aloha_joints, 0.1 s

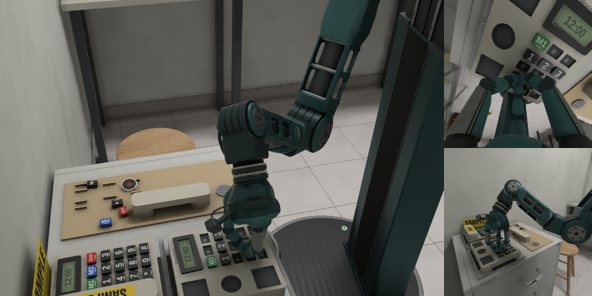R joints -46 21 105 32 -98 138, 333 348 59, 0 1 -100, 20 -98 -1, 0, tips 0 -7 152, 6 4 152, -7 4 152. Torso joints 556. Base. Camera 411 914 696, -4 -81 -58, -100 5 0
[-0.806, 0.359, 1.837, 0.564, -1.718, 2.402, 0.00, 0.000, -0.007, 0.152, 0.006, 0.004, 0.152, -0.007, 0.004, 0.152, 0.556, 0.000, 0.000, 0.000]

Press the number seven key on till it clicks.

[-0.802, 0.370, 1.856, 0.564, -1.748, 2.420, 0.00, 0.000, -0.008, 0.151, 0.005, 0.003, 0.150, -0.006, 0.003, 0.150, 0.556, 0.000, 0.000, 0.000]
